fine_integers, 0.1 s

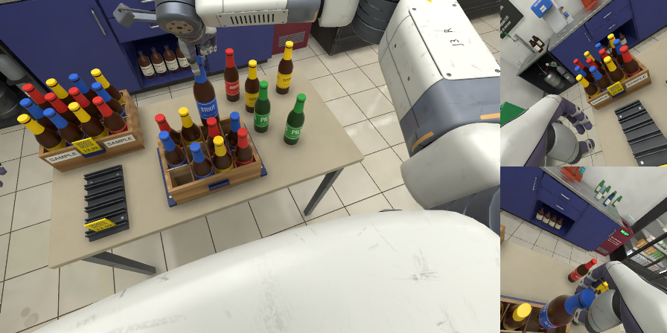R 634 -75 358, 0 0 -100, 95 -31 0, 21, tips 15 30 124, 23 65 126, 6 66 125, -10 43 56, -22 42 51. L 501 399 313, 0 0 -100, -98 -18 0, 13, tips 15 -33 125, 24 -61 126, 7 -61 126, -10 -40 66, -21 -39 59. Base. Head -20 61. Camera 112 -23 744, 46 -17 -87, -35 -94 0
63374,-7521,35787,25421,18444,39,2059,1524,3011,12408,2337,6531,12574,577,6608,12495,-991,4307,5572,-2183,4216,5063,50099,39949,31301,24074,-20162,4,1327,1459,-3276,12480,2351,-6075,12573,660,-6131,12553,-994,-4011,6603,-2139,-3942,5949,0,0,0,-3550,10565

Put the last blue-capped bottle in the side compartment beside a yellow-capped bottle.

62704,-7186,33717,25250,18788,-52,554,1834,5620,11430,2120,5014,12074,558,5395,12004,-1023,4250,5597,-2145,4217,5052,50094,39941,31312,24079,-20164,-5,1325,1483,-3354,12478,2324,-5992,12567,658,-6081,12550,-996,-4012,6604,-2095,-3945,5934,10,0,0,-3545,10558
